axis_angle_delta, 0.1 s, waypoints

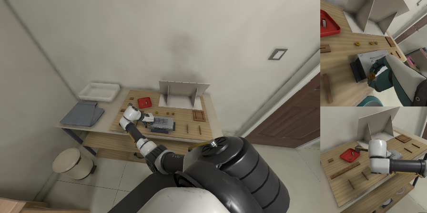R 488 -290 81, 0 1 -100, -16 -99 -1, 21, tips 15 28 124, 24 64 126, 6 64 125, -10 43 56, -22 41 51. Base. Head -39 45. Camera 56 -54 760, 54 -44 -71, -63 -78 0

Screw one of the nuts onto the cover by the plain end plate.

position: -0.1 0.1 0.0; rotation: -0.01 -0.01 1.00 29.5; gripper: 3.3; thumb: 0.0 -0.5 0.0; index: 0.0 0.6 0.0; middle: 0.0 0.8 0.0; ring: 0.0 -0.2 0.3; little: 0.0 -0.1 0.3
base: 0.0 0.0 0.1
head: 0.3 -0.1
